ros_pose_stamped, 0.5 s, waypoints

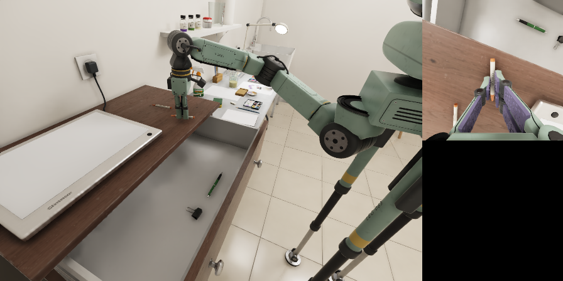R 773 52 212, 0 0 -100, -35 94 0, 7. Camera 407 608 566, 32 -74 -59, -90 -43 4
pose: {position: {x: 0.7727, y: 0.0524, z: 0.2116}, orientation: {x: -0.178, y: 0.984, z: 0.000, w: 0.002}}
gripper: {position: 0.0070}

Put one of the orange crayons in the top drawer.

pose: {position: {x: 0.6846, y: 0.0017, z: 0.2465}, orientation: {x: -0.096, y: 0.995, z: 0.001, w: 0.000}}
gripper: {position: 0.0000}
